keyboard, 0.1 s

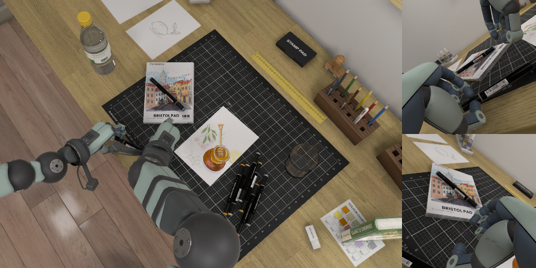R -107 897 359, -27 93 26, 54 -8 84, 21, tips 14 16 90, 14 63 91, 5 37 62, -8 34 55. L -205 924 363, 43 88 23, -44 42 -80, 2, tips 15 -28 91, 16 -47 92, 5 -38 53, -9 -36 47. Camera 945, 0 93 38, 100 0 0

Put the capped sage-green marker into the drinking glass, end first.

R> a7 f2 s17 q2 j1 L> x2
